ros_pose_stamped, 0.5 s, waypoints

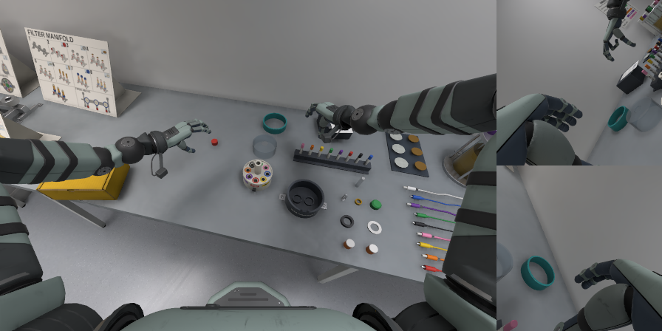R 631 -218 976, 27 10 -96, 89 34 29, 73, tips 13 -5 104, 20 79 105, 5 82 105, -9 34 55. L 573 153 962, 38 -47 -80, -50 62 -61, 69, tips 13 1 104, 18 -80 105, 3 -80 105, -11 -80 102. Base. Head 0 55. Camera 127 0 1465, 57 0 -82, 0 -100 0
right_pose: {position: {x: 0.6310, y: -0.2179, z: 0.9763}, orientation: {x: 0.562, y: 0.814, z: 0.121, w: 0.083}}
right_gripper: {position: 0.0728}
right_thumb: {thumb_x: 0.0127, thumb_y: -0.0048, thumb_z: 0.1041}
right_index: {index_x: 0.0200, index_y: 0.0790, index_z: 0.1053}
right_middle: {middle_x: 0.0055, middle_y: 0.0821, middle_z: 0.1052}
right_ring: {ring_x: -0.0087, ring_y: 0.0335, ring_z: 0.0551}
left_pose: {position: {x: 0.5729, y: 0.1534, z: 0.9623}, orientation: {x: -0.315, y: 0.894, z: -0.301, w: 0.107}}
left_gripper: {position: 0.0687}
left_thumb: {thumb_x: 0.0126, thumb_y: 0.0014, thumb_z: 0.1043}
left_index: {index_x: 0.0177, index_y: -0.0801, index_z: 0.1052}
left_middle: {middle_x: 0.0034, middle_y: -0.0798, middle_z: 0.1053}
left_ring: {ring_x: -0.0106, ring_y: -0.0799, ring_z: 0.1023}
base: {forward: 0.0000, left: 0.0000, turn_left: 0.000}
head: {pan: 0.000, tilt: 0.960}

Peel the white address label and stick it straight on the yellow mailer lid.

right_pose: {position: {x: 0.6510, y: -0.3279, z: 0.9763}, orientation: {x: 0.604, y: 0.783, z: 0.119, w: 0.093}}
right_gripper: {position: 0.0422}
right_thumb: {thumb_x: 0.0128, thumb_y: 0.0081, thumb_z: 0.1042}
right_index: {index_x: 0.0200, index_y: 0.0620, index_z: 0.1054}
right_middle: {middle_x: 0.0054, middle_y: 0.0607, middle_z: 0.1053}
right_ring: {ring_x: -0.0087, ring_y: 0.0330, ring_z: 0.0556}
left_pose: {position: {x: 0.5725, y: 0.1532, z: 0.9624}, orientation: {x: -0.314, y: 0.895, z: -0.298, w: 0.105}}
left_gripper: {position: 0.0692}
left_thumb: {thumb_x: 0.0130, thumb_y: 0.0020, thumb_z: 0.1044}
left_middle: {middle_x: 0.0034, middle_y: -0.0800, middle_z: 0.1053}
left_ring: {ring_x: -0.0106, ring_y: -0.0798, ring_z: 0.1022}
base: {forward: 0.0002, left: -0.0005, turn_left: 0.000}
head: {pan: 0.000, tilt: 0.958}
